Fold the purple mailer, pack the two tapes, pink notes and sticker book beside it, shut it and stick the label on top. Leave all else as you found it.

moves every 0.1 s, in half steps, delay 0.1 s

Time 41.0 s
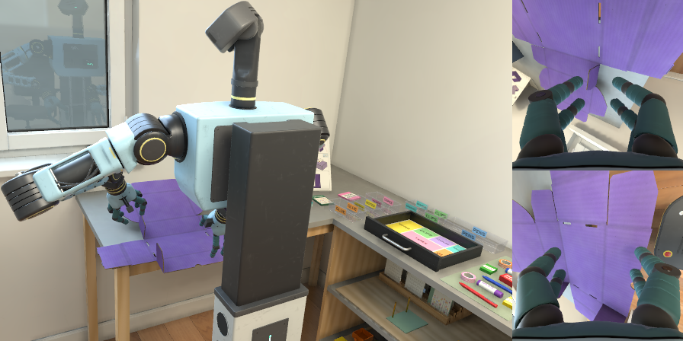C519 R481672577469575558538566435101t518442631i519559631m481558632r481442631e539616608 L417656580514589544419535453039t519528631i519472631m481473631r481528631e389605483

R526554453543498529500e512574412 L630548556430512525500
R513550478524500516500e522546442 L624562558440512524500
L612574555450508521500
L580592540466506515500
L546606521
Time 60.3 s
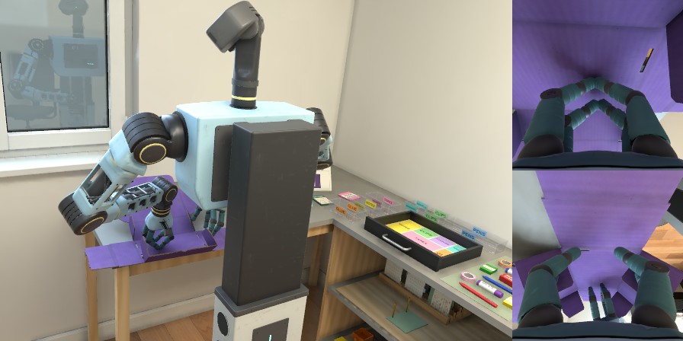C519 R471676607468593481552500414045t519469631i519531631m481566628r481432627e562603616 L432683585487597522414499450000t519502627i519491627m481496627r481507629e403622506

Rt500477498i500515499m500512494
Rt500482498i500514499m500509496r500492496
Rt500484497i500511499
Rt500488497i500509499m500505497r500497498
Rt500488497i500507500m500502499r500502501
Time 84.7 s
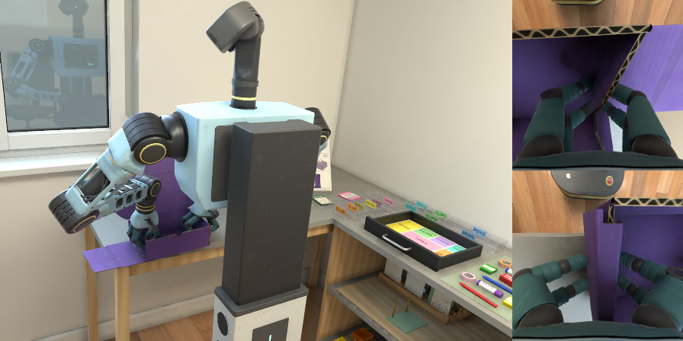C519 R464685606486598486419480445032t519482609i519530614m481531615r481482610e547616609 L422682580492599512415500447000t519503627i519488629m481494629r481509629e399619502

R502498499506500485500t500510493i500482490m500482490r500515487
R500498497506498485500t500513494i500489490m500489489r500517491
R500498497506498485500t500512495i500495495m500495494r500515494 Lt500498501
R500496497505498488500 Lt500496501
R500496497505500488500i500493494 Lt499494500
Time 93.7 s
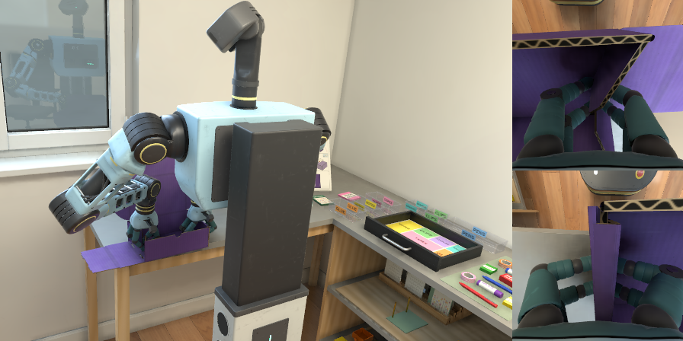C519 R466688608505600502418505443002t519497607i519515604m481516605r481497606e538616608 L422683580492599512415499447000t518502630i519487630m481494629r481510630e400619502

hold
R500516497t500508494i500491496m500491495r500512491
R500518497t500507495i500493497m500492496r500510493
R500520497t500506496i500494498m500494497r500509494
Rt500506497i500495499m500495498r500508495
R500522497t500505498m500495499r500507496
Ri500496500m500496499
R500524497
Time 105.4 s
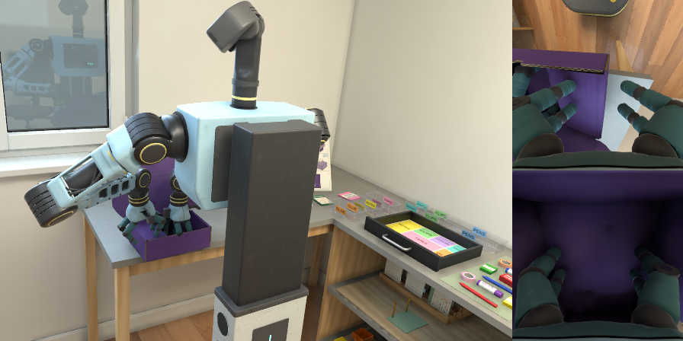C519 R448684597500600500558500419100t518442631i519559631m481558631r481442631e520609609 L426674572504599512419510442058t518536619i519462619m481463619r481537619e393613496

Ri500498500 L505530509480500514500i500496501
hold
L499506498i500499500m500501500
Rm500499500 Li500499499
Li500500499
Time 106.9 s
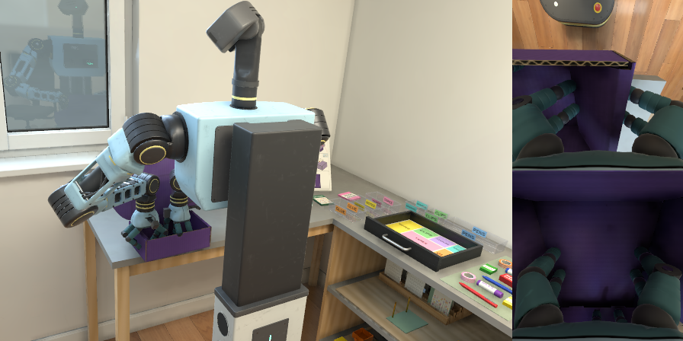C519 R448684597500600500558500419101t519441631i519558631m481558631r481441631e521609609 L425682576500600499419500442040t519526611i519469618m481470617r481526611e398617506

L493508511t500487492i500518489m500519488r500480487
L496506514497502497500t500482489i500514483m500515484r500478484
Rt499501500m500500501 L495506512i500512485m500513486r500479486
R503518497r500504501 L495506512497500497500t500485491i500511487
Ri500498502 L497504513496500498500t500490493i500506494m500509492r500486491
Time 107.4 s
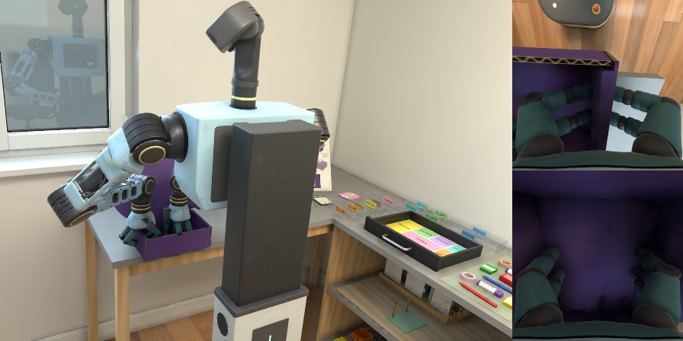C519 R448684598500600500558500419102t519440631i519558631m481558631r481440631e521609609 L422684576502600497418500442005t519512606i519491604m481489605r481510604e397617506

Rr500505501 L499504511t500490494i500504499m500508496r500487492
Rt499503501 L498506510500500500500
Ri500498501r500506501 L498506507
L497510505t500492495i500508493m500511492
Ri500499500m500501500r500507501 L495512504502500499500
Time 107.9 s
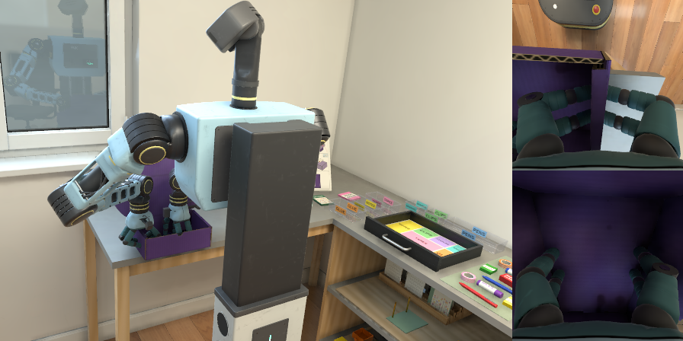C519 R448684598501600500558499419101t518440631i519557632m481557632r481440631e520609609 L421684576503600497418501442003t519509605i519490605m481489606r481508604e397616506

Rt499504500 L495512504
L493512504503498497500
Rt500505501 L493512504503498495500
Rt500504501r500506502 L495512504505498491500
Ri500500501m500502499 L495510504507498489500
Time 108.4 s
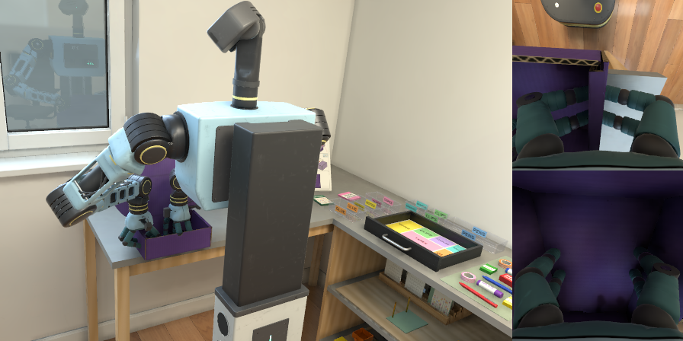C519 R448684597500600499558499419100t518441630i519557631m481557632r481442630e520609609 L421684576504600500418504443003t519509605i519490604m481488605r481507604e397616505

Ri500501500 L495510504507500489500
hold
hold
Rt501504502 L495510504500498497500
Ri500501500r500506502
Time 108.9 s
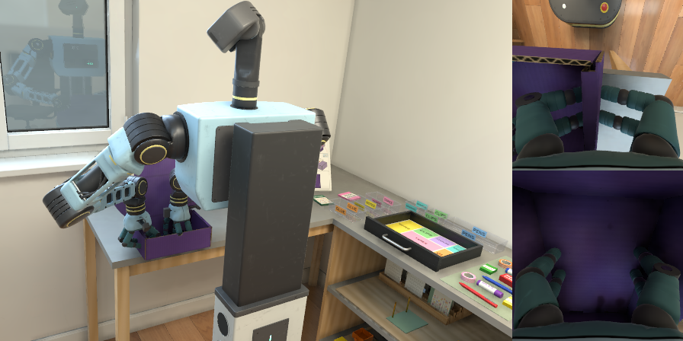C519 R448684597500600500558500419099t518442631i519557631m481558631r481442631e520609609 L421684576509600503418510443003t519508605i519489604m481488606r481507604e396616502

hold
R504516499t501503501
R508502504498506501500 L497504503
R512488511498512501500 L500500503
R520486520i500502500 L506500510
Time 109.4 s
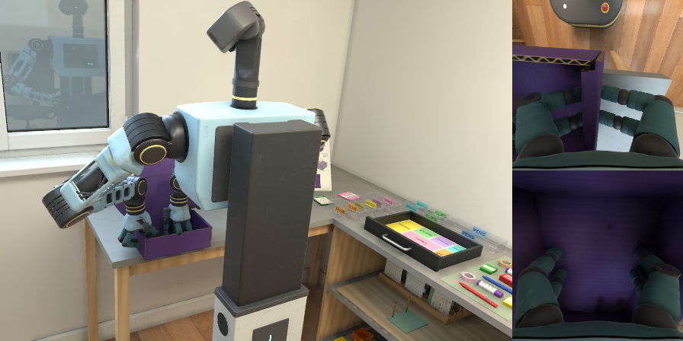C519 R448684598500600500558500418099t519443632i519557631m481558631r481443632e520609609 L421684576510599504418510443003t519508605i519489605m481488606r481507604e396616502

R524486529500508500500r500503501 L518500521
R536492543t500498499i500501500m500499500r500498499 L535500541
R549496558i500499500r500495499 L549500558500500500500
R556498570i500499500 L559500571t500494497i500510492m500513490
R560500575r500497499e554480528 L561500576
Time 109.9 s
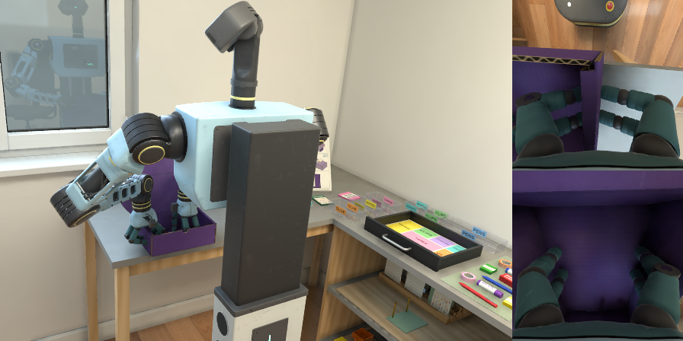C519 R454682606500600500554500416100t519443631i519559631m481558631r481444632e527608613 L426684584510599503419510443003t519508605i519489605m481488606r481507604e399617508

R561500576t499499500 L561500576
R561500576500502500500 L560500575
R559498576 L560502575
R559500576 L560502575
R560500575 L559502576501502502500
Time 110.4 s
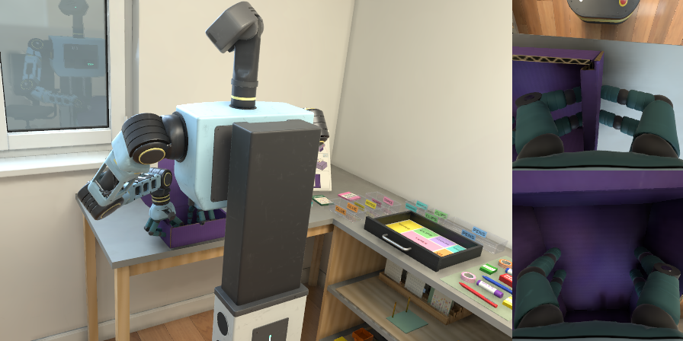C519 R466682622500600500553500415100t518442631i519558631m481558631r481442631e538604618 L438684600510599503419510443003t519508605i519489605m481488606r481507604e408619524

R559500573 L557502575
R549500561 L549502561
R536500546 L537500544
R522500526 L522500526502500499500
hold
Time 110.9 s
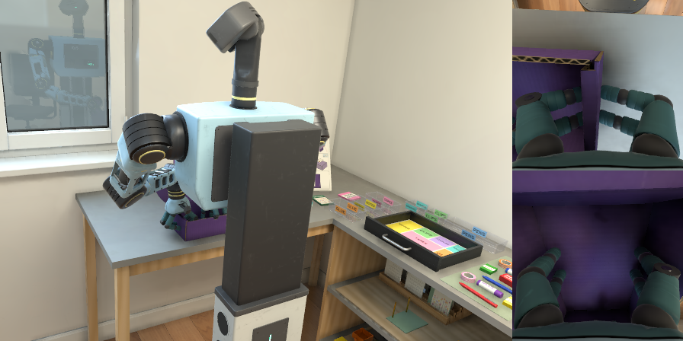C519 R476682635500600500553500415100t518442631i519558631m481558631r481442631e546601620 L448684613510600502418509443003t519508605i519489605m481488606r481507604e420617538

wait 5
R499500496
hold
hold
hold
L499504498498502507500m500511491r500491494
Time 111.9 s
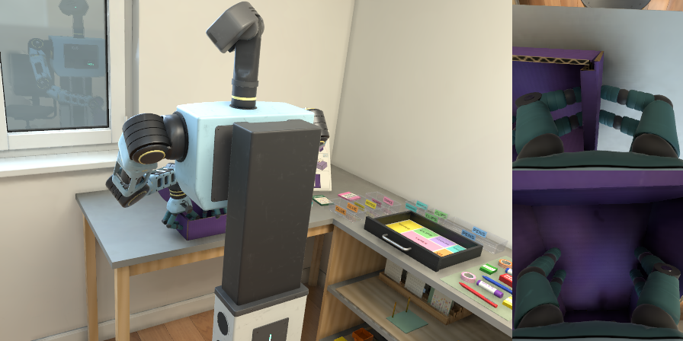C519 R477682636500600500553500415100t518442631i519558631m481558631r481442631e547601620 L449684614510599503418510443003t519508605i519489605m481488606r481507604e422616540

L499508498493504514500t500496498i500508494m500509493r500492496
L499512498490504519500i500507495m500508495r500494497
L497516500488504520500t500497499i500506496m500507495
L497520500488504523500t500498499i500505496m500506496r500495497
L497524500490506522500i500504499m500505497r500495498
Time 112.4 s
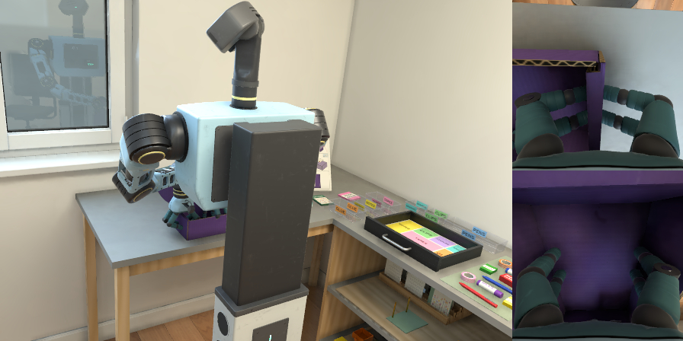C519 R477682636500600500553500415100t518442631i519557631m481558631r481442631e547601620 L448684614499600497417497445004t519508605i519489604m481488605r481508604e426613545

L497530500492504515500t500498500i500503499
L497536500i500502501m500504499r500495499
Ri500502499m500501500 L497540497m500503500
L497538497
Ri500501500 L499528496
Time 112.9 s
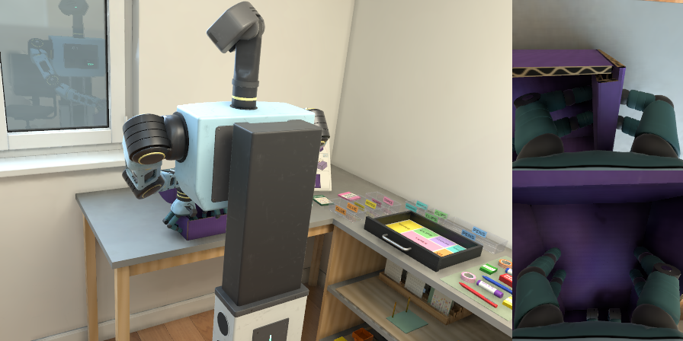C519 R477682636500600500553500415100t518442631i519558631m481558631r481442631e547601620 L448688614492599494416490447004t519509606i519489604m481489603r481509605e431612547

L499522496498500501500
Lm500502501r500495498
hold
hold
L500522494t500498500r500495499
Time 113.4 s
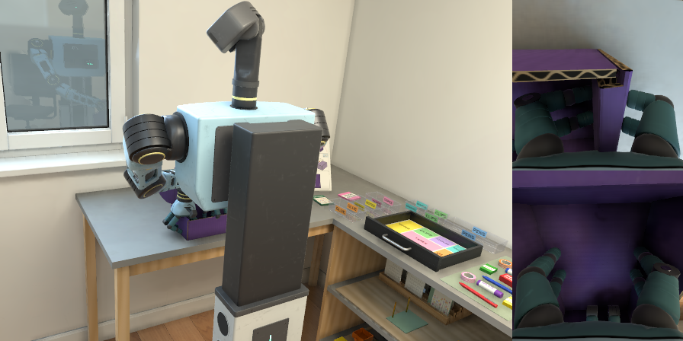C519 R477682636500600500553500415100t518442631i519558631m481558631r481442631e547601620 L448688614492599494416490447004t519509606i519489604m481489603r481509605e431612548

L500524494t500499500i500501500m500501500r500498500
L500526494t500501500i500499500m500499500r500501500
Lt500503500i500497500m500497500r500503500
R500500500
Ri500502499
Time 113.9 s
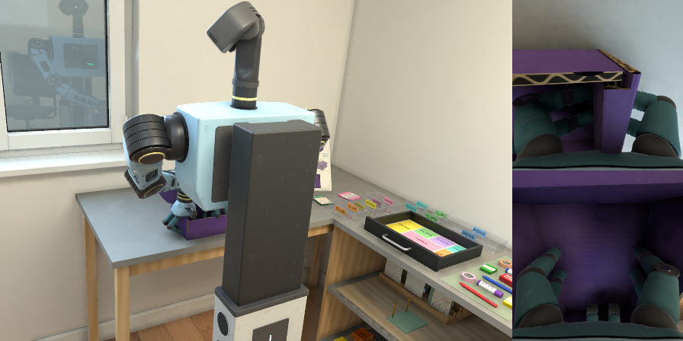C519 R477682636500600500553500415100t518442631i519558631m481558631r481442631e547601620 L448689615492599494416490447008t519511606i519487604m481488603r481512605e432612548

L498522494i500501500m500501500
Li500502500m500502500
hold
Lr500499500
R498478501 L499514496499500498500t500513503i500490504m500490504r500512504
R497440503 L499500498499500496500t500516504i500488506m500488506r500515505
R498406507500502500500 L500474500504500492500i500488506m500488506r500515505
R505390509500506500500i500501500 L500440500507500489500t500505502m500492504r500507503e452498486
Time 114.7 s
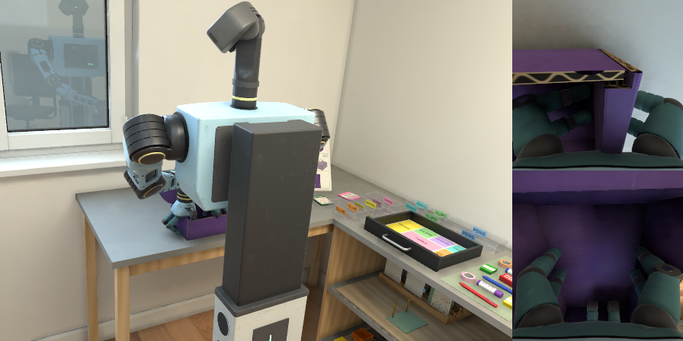C519 R477679636500600500553500415101t518442631i519558631m481558631r481442631e548600620 L448689615493600495416491447023t519521609i519482607m481482606r481520608e431612548

R526400512499520498500i500499500 L500404494509500489500i500496502
R555422519500540500500 L501380486508500491500m500497501
R587448526500564500500 L493378467505506493500
R613470536500582500500 L477390444502520496500i500499500
R628484541499592498500 L456410419499536498500
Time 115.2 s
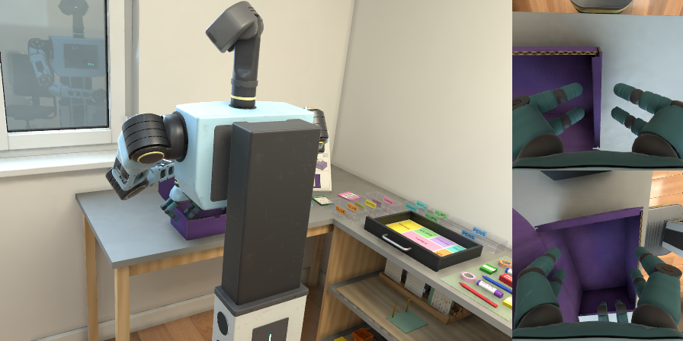C519 R484661640499600500536501407100t518442631i519558631m481558631r481442631e558593622 L448672614499600500415499447035t519526610i519475610m481474610r481526611e419612543

R634492542499596498500 L438430398498552501500
R637492542499598498500e592462470 L425446385498562501500
R637492539499600498500 L417458379497566500500
R637492542499600498500 L410468377497566500500
R637494542500600500500 L406478378497566500500
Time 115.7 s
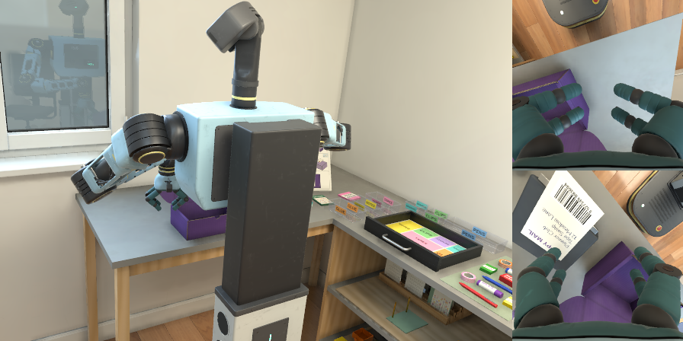C519 R511659649499600500469500405100t518442631i519558631m481558631r481442631e579586617 L436657595499600502402500478036t519526610i519474610m481474610r481526611e400611527

R638494543502598499500 L401484382496564501500
R637494542502598499500 L400488383496564501500
R613492536500582497500 L398490384497562500500
R572494521499552498500 L397490383497562500500
L397490383497562500500
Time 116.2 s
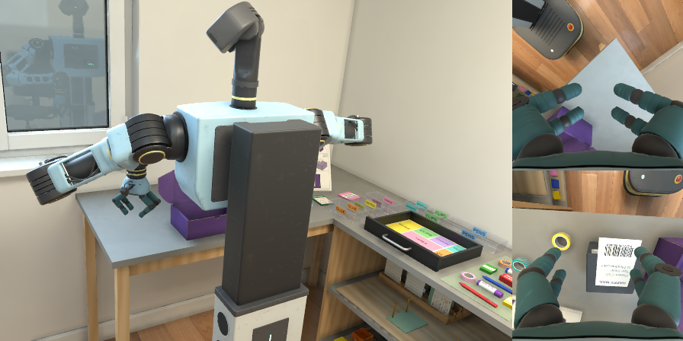C519 R540658659500600500413500450100t518442631i519558631m481558631r481442631e593578608 L415653568500600501404500528036t519526610i519474610m481474610r481526611e383598495

L397490383498562501500
R502500499502502499500 L398492384498562501500
L398492384498562501500
L399490386498562501500
L398488387498562501500
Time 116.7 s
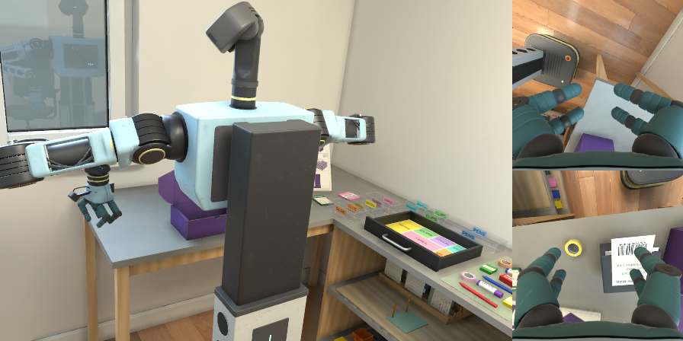C519 R543657660500600500410500456100t518442631i519558631m481558631r481442631e593577608 L396652547500600500422500563036t519526610i519474610m481474610r481526611e382581473

L416490406498552501500
L446492441
L476496471500516500500
hold
hold
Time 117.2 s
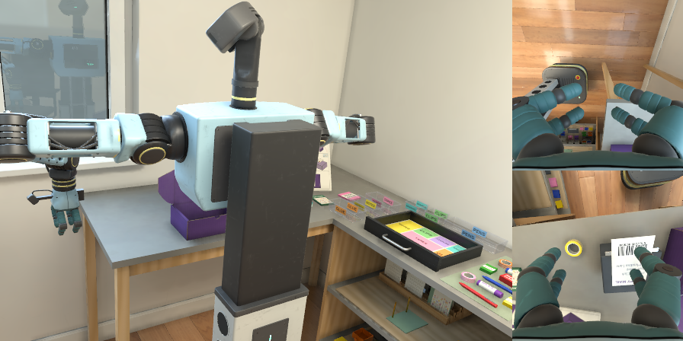C519 R543657660500600500410500456100t518442631i519558631m481558631r481442631e593578608 L381650531500600500445500584036t519526610i519474610m481474610r481526611e386563461

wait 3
L502500499
Ri500501500r500499500
Rt500498500i500503500m500502500r500497500
Rt500495500i500505500m500505500r500494500
Rt500493500i500507500m500507500r500493500
Rm500506500
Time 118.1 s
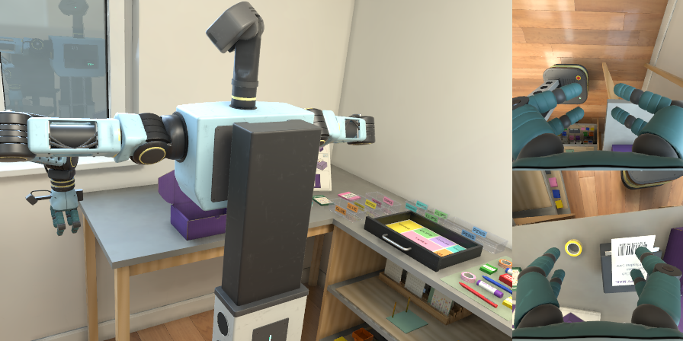C519 R543658660500600500410500456105t518440631i519561631m481560631r481440631e593578608 L381650530500600500446500584036t519526610i519474610m481474610r481526611e387563461

Rr500497500
hold
hold
hold
B501497501
B502490503
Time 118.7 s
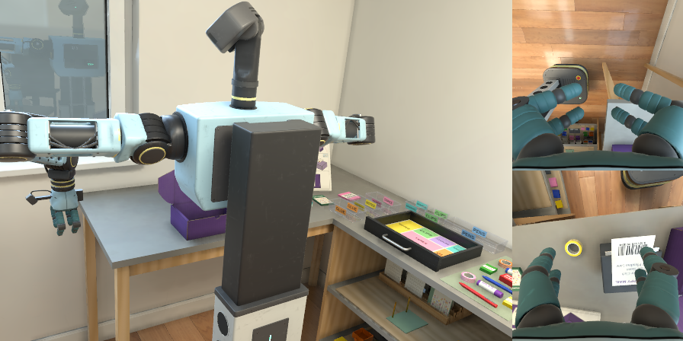C519 R543657660500600500410500456112t518434631i519566631m481566631r481434631e593578608 L381650530500600500446500584036t519526610i519474610m481474610r481526611e387563461

B504479507
B507469511
B510459514
B512451516
B513445519
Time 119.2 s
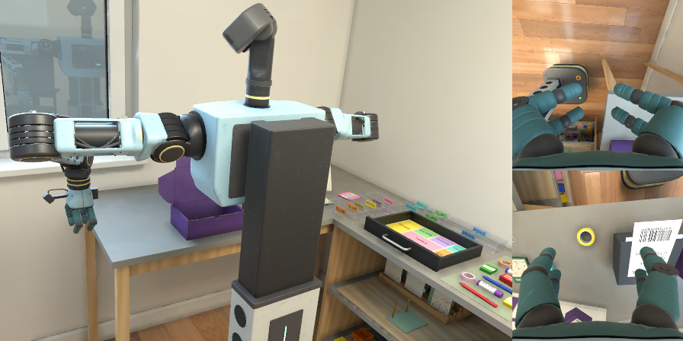C519 R548657672500600500412500453112t518434631i519566631m481566631r481434631e599578620 L391650537500600500443500582036t519526610i519474610m481474610r481526611e398563467

B514442520
B514440521
B514439521
B514441521
B514445519
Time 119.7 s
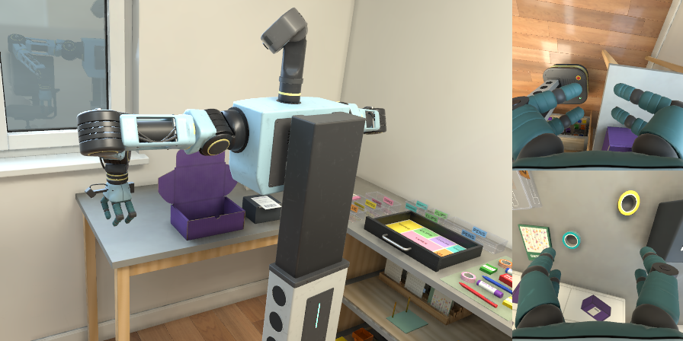C519 R559657700500600500416500446112t518434631i519566631m481566631r481434631e613578651 L413650553500600500437500577036t519526610i519474610m481474610r481526611e424563483

B512450517
B510457515
B508466512
B505476508
B503487504
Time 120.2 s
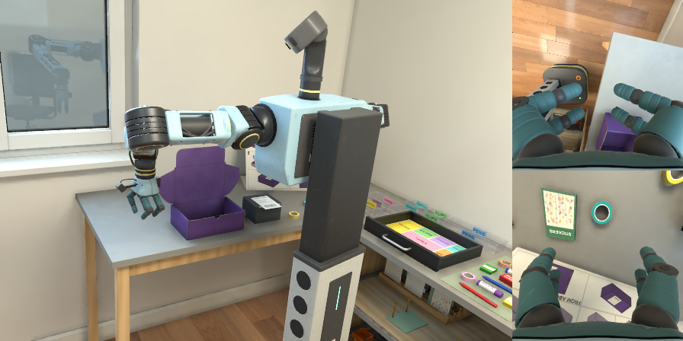C519 R565658721500600500419500441112t518434631i519566631m481566631r481434631e623577677 L428650566499600500432500574036t519526610i519474610m481474610r481526611e444563497

hold
hold
hold
hold
hold
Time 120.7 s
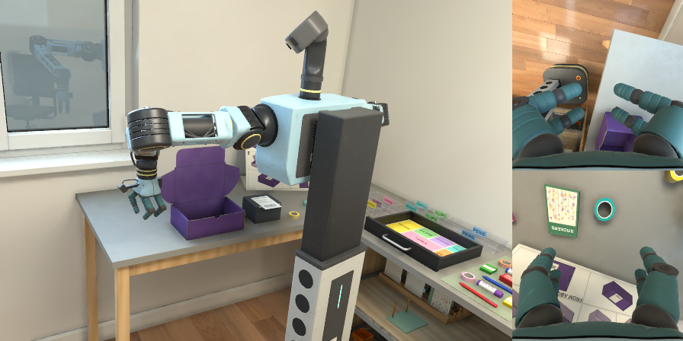C519 R565657722500600500419500441112t518434631i519566631m481566631r481434631e624577680 L429651566500600500432500573036t519526610i519474610m481474610r481526611e447563499

R535526502500508500500t500504500i500494500m500495500r500505500
R566552497500514500500t500505500m500494500
R593568495500520500500i500494500r500505500
R603574495500522500500t500504500i500494500m500495500r500504500
R604578496500522500500t500504500m500495500r500505500
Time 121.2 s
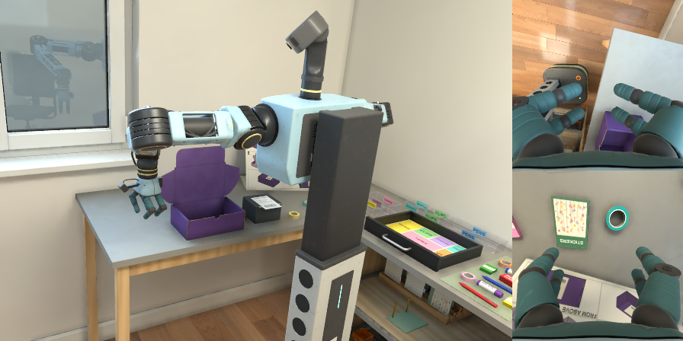C519 R575666722500600500415500447104t518439631i519560631m481560631r481439631e627577678 L429650566500600500432500573036t519526610i519474610m481474610r481526611e447563499

R596578496500518500500t500501500i500498500m500498500r500501500
R568556498t500505501i500491502m500491502r500508502
Rt500502500i500499500m500499500r500502500
Rt500505500i500492501m500492501r500508501
Rt500509501i500486501m500486501r500514501
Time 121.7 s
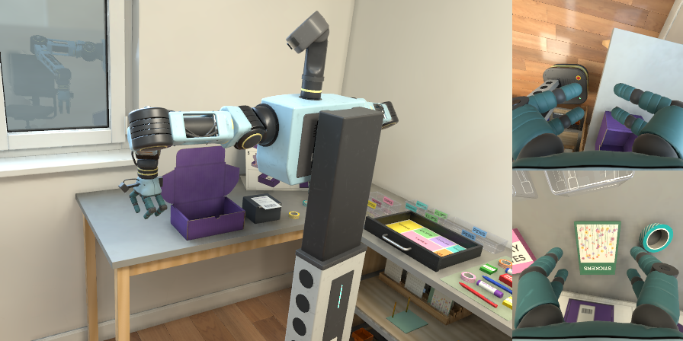C519 R590678722500600500410500456092t518444632i519553632m481554632r481445632e630576676 L429650566500600500432500573036t519526610i519474610m481474610r481526611e447563499

Rt500499499i500503499m500503499r500498499
Rm500506499
R502508499t500501499i500500499m500500499r500499499
R502522499i500497499m500498499r500502499
R502534499i500496500m500497499r500503499
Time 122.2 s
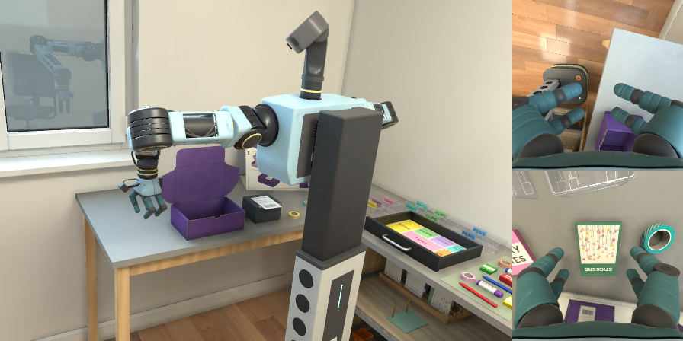C519 R590678722500600500410500456088t518447631i519551631m481551632r481448632e630576676 L429650566500600500432500573036t519526610i519474610m481474610r481526611e447563499

R502540499t500505500i500496500m500497500r500503500
R500536497t500505500i500495500m500496500r500504500
Rt500505500m500495500r500505500
Rt500505500i500495500
Rt500505500i500495500m500495500r500505500
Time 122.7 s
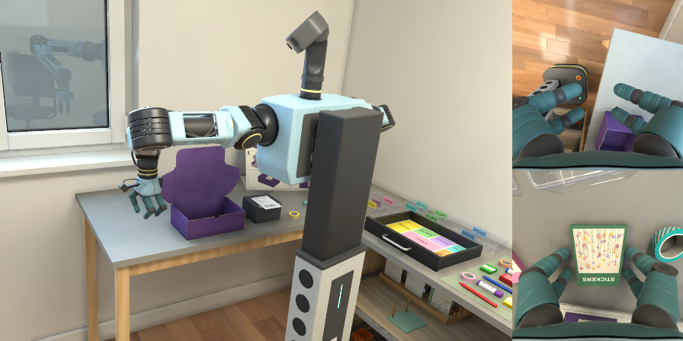C519 R590685722500600500410500456074t518454631i519545631m481546631r481453631e627580677 L429650566500600500432500573036t519526610i519474610m481474610r481526611e447563499

Rt500505500m500495500r500505500
Rt500505500i500495500m500495500r500505500
Rt500505500i500495500m500495500r500505500
Rt500505500i500495500m500495500r500505500
Rt500501500i500499500m500495500r500505500
Rm500495500r500505500
Rt500504500i500494500m500494500r500506500
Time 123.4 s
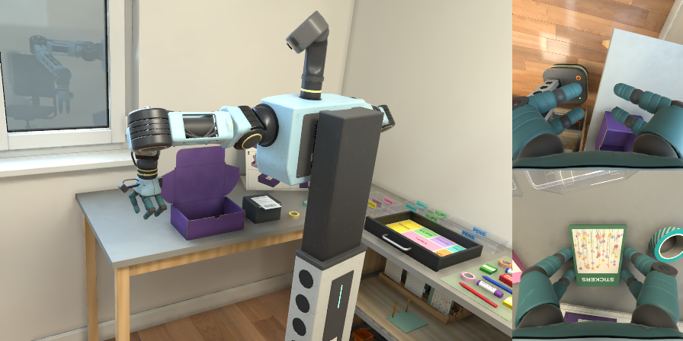C519 R590685722500600500410500456067t518459631i519542631m481542631r481458631e627580677 L429650566500600500432500573036t519526610i519474610m481474610r481526611e447563499

Rt500511499i500484499m500485499r500515499
Rt500517498i500475497m500476497r500524497
Rt500517498i500474496m500474496r500525496
Ri500474496
R503504500500502500500r500524497
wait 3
R495470494
R483436486
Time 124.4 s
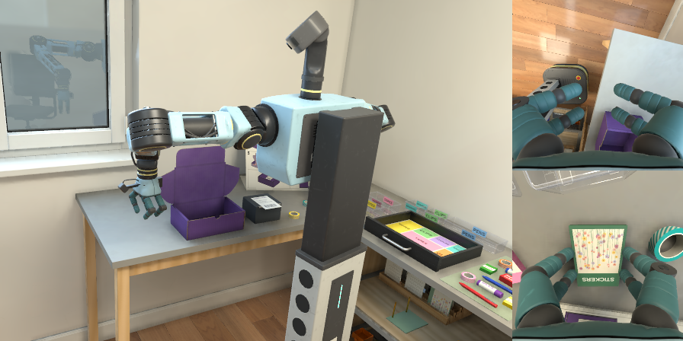C519 R590685722500600500410500456064t518461631i519541631m481541631r481460631e627580677 L429650566500600500432500573036t519526610i519474610m481474610r481526611e447563499

R451418463500498500500
R418422436
R390432415500496500500
R376440405
R373446398498496501500
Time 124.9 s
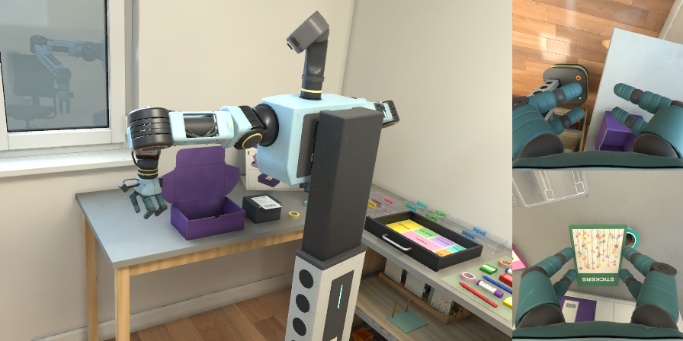C519 R579672714500600500410500456064t518461631i519541631m481541631r481460631e630575675 L429650566500600500432500573036t519526610i519474610m481474610r481526611e447563499

R373452395498496501500
R375456391
R375460388498496501500e439546533
R375464385498496501500e423552536
R375468385500496500500e406558537
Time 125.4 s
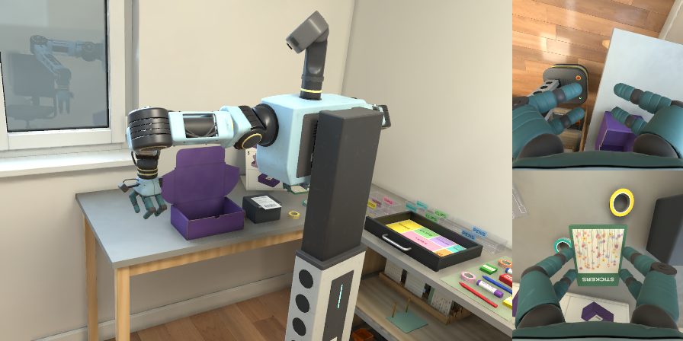C519 R553662692500600500411500453064t518461631i519541631m481541631r481460631e624581679 L429650566500600500432500573036t519526610i519474610m481474610r481526611e447563499

R375476385500496500500
R375482385500494500500
R374488387500494503500
R372492388500494503500
R369498390
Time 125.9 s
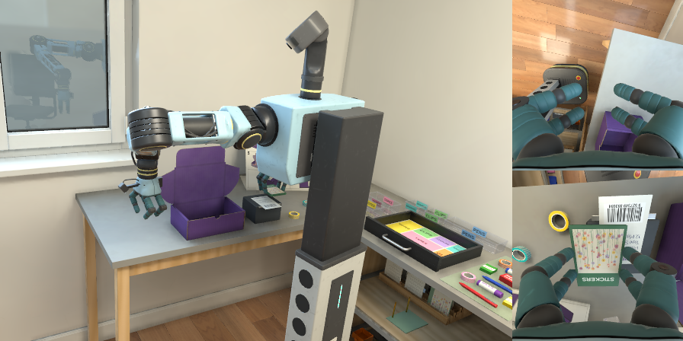C519 R527658668501600500413501450064t518461631i519541631m481541631r481460631e601594685 L429650566500600500432500573036t519526610i519474610m481474610r481526611e447563499

R365504394498496501500
R360508401498494501500
R358510408e340522449
R353512417500496503500
R352516426500496503500
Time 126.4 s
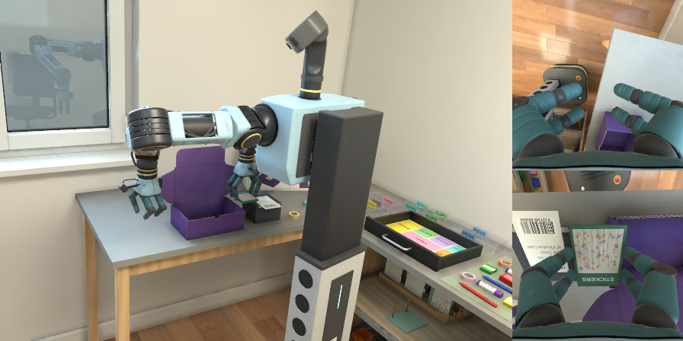C519 R499659647501600500415501448064t518461631i519541631m481541631r481460631e568604679 L429650566500600500432500573036t519526610i519474610m481474610r481526611e447563499

R362530438
R382548453
R422580472
R460608487
R487612497501500504500
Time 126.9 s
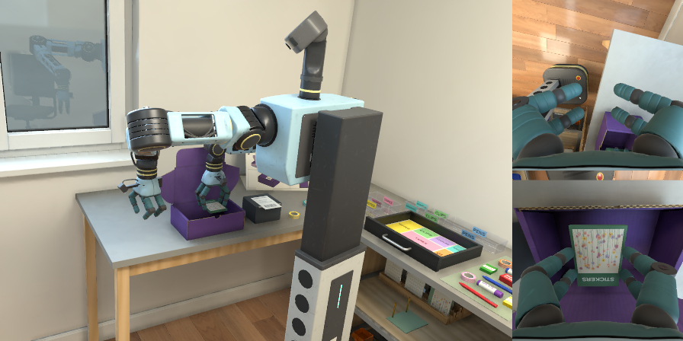C519 R472666634502600499416501446064t518461631i519541631m481541631r481460631e543605663 L429650566500600500432500573036t519526610i519474610m481474610r481526611e447563499

R501596502
R505562503
R505532503
hold
hold
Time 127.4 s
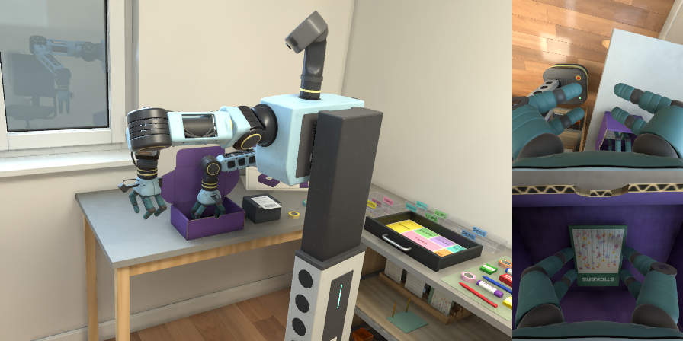C519 R470683634500600500416500446064t518461631i519541631m481541631r481460631e541610656 L429650566500600500432500573036t519526610i519474610m481474610r481526611e447563499

hold
hold
hold
R503500503
hold
hold
R504500502
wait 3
Rt500508500i500487499m500487499r500512499
Rt500499500i500499500m500499500r500499500
Rt500498500i500502500m500502500r500498500
Rt500496500i500504500m500504500r500496500
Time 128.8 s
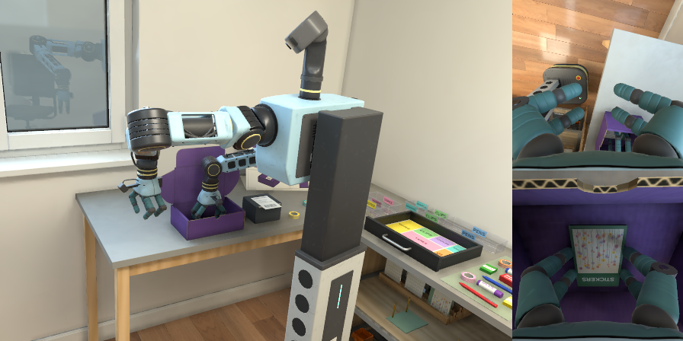C519 R470684634500600500416500446066t518459631i519542631m481542631r481459631e542610656 L429650566500600500432500573036t519526610i519474610m481474610r481526611e447563499

Rt500490500i500510500m500510500r500490500
Rt500480500i500519500m500519500r500479500
Rt500485500i500515500m500515500r500477499
Ri500509500m500509500r500480498
hold
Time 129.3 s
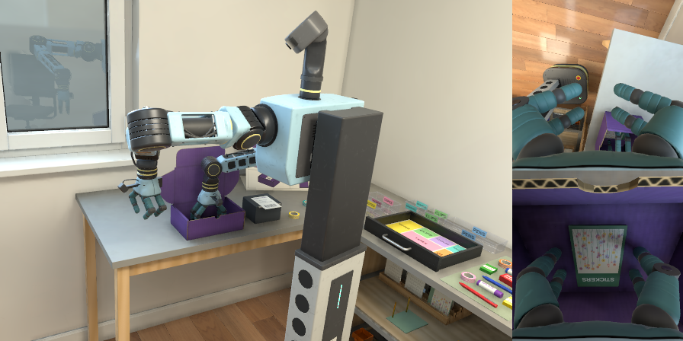C519 R470684634500600500416500446101t518441631i519558631m481558631r481440631e542610656 L429650566500600500432500573036t519526610i519474610m481474610r481526611e447563499

Rr500501500
Rr500506501
Rr500508501
R503472500
R503424500
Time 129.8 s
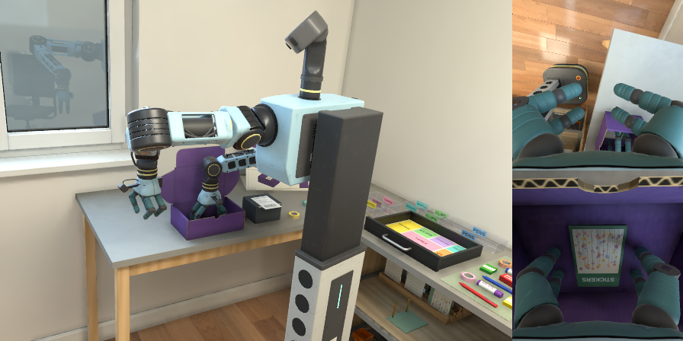C519 R470684634500600500416500446102t518441631i519559631m481559631r481439631e542610656 L429650566500600500432500573036t519526610i519474610m481474610r481526611e447563499

R512386505e509466548
R531376516
R564392533
R600420554500498500500
R629446570
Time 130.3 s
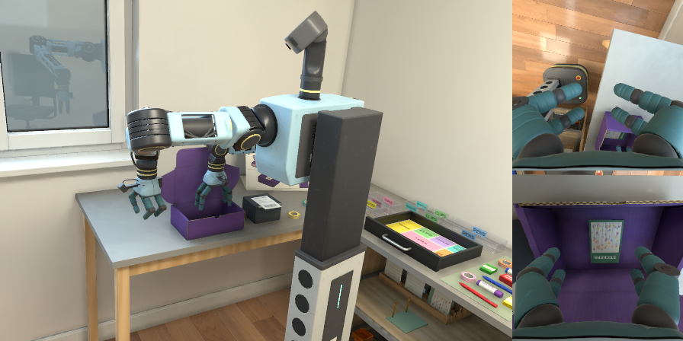C519 R476663638499600500416499446102t518441631i519559631m481559631r481441631e546605666 L429650566500600500432500573036t519526610i519474610m481474610r481526611e447563499

R645464580500496497500
R652474584
R651482587
R651490590500498497500
R651496590500496497500e663450530
